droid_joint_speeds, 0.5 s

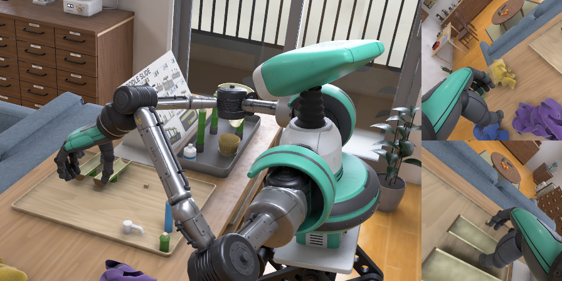R joints 87 20 -78 57 52 -61 43, 722 -111 75, 0 0 -100, 100 -1 0, 61, tips 15 8 124, 24 84 125, 6 85 126, -10 40 66, -21 39 60. L joints 88 84 -35 111 88 -97 25, 433 388 370, 0 -1 -100, -100 -1 0, 50, tips 15 -14 124, 21 -79 126, 4 -80 125, -12 -80 122, -27 -82 109. Torso joints 216. Base. Camera -63 1220 975, 25 -84 -47, -94 -33 9

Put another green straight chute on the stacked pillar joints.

[-0.07, -0.03, -0.01, -0.06, -0.04, 0.08, 0.01, 0.53, 0.000, 0.012, 0.000, 0.000, -0.018, 0.000, 0.000, -0.019, 0.000, 0.000, 0.000, 0.000, 0.000, 0.000, 0.000, 0.00, 0.00, 0.00, 0.00, 0.00, 0.00, 0.00, 0.47, 0.000, 0.000, 0.000, 0.000, 0.000, 0.000, 0.000, 0.000, 0.000, 0.000, 0.000, 0.000, 0.000, 0.000, 0.000, 0.000, 0.000, 0.000, 0.000]
